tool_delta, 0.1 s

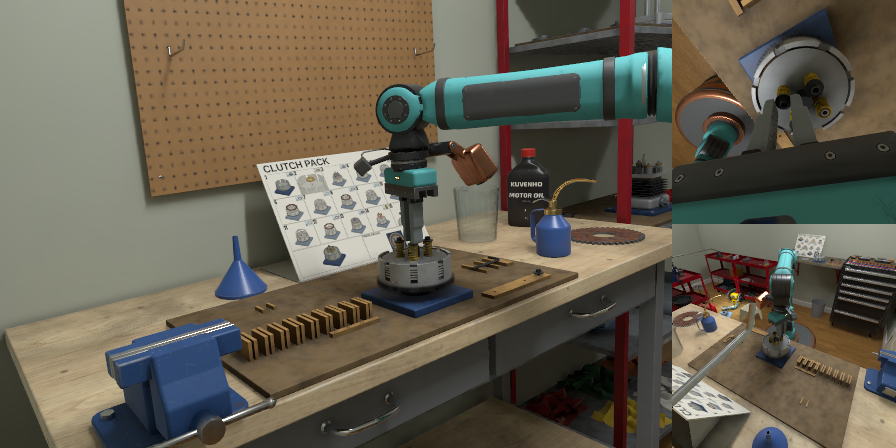R 122 220 991, 1 100 0, -37 0 93, 16. Camera 361, -1 19 98, 100 8 0

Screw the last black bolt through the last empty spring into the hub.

R496500487500500497500
